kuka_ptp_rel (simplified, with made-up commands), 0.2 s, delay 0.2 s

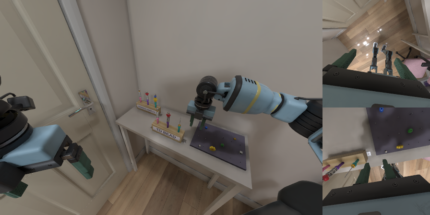R joints 112 52 -84 102 -92 94 -88, 513 -287 950, 1 0 -100, -69 -73 0, 37. L joints 154 44 -99 130 122 -87 83, 329 159 1097, 0 0 -100, 0 -100 0, 110. Torso joints 417. Base. Camera 193 -23 1339, 78 -20 -60, -25 -97 0

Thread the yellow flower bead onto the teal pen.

R: PTP_REL {A1 -3.55, A2 5.89, A3 -0.98, A4 3.77, A5 -2.29, A6 -3.77, A7 -1.53}
L: PTP_REL {A1 0.01, A2 0.06, A3 0.01, A4 0.05, A5 0.00, A6 0.00, A7 -0.01}
